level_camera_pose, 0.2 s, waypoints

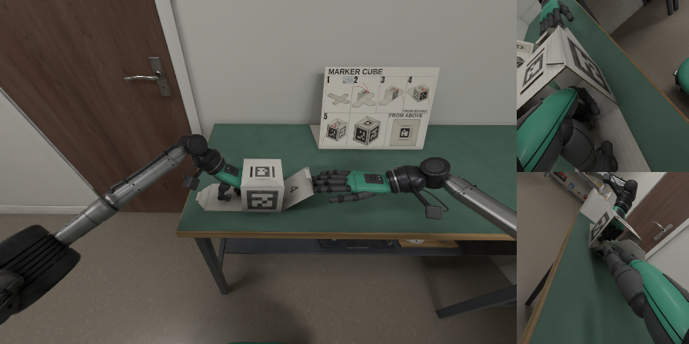R 234 441 328, -33 94 9, -92 -34 22, 30, tips 55 104 74, 27 144 97, 4 153 102, -18 145 98, -40 123 85. L -63 461 353, -5 100 0, -100 -5 1, 27, tips 16 -18 107, 16 -76 107, 6 -44 75, -10 -40 67, -21 -39 60. Base. Head 0 34. Camera 1259, 0 69 72, 100 0 0
R558610332467594509408466522030t500500500i500500500m500500500r500500500l500500500 L484615338495600500400495501027t500500500i500500500m500500500r500500500l500500500 B500500500 E500500

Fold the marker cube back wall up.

R544604333458590510412457521029t500500501m500500501 L484618338493600500400493501035t501500500i497486506r500499500l499501501
